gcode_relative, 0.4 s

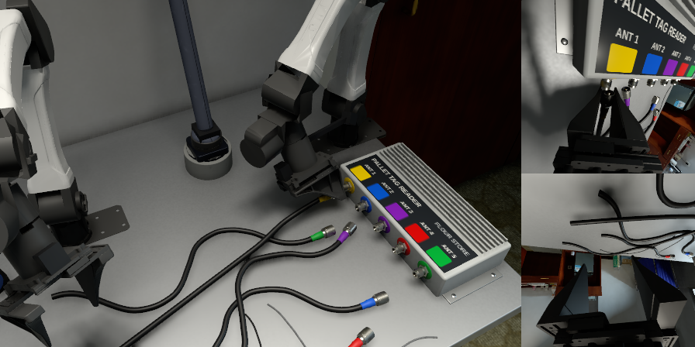R 318 -332 127, 58 22 -79, -46 88 -9, 75. L 224 176 36, 47 21 -86, 88 -2 48, 19. Camera 742 -267 747, -63 33 -70, 46 89 0

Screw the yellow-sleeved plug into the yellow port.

T2 G91 G1 X-4.6 Y0.0 Z-2.6 A0.3 B1.0 C0.1 S9.0
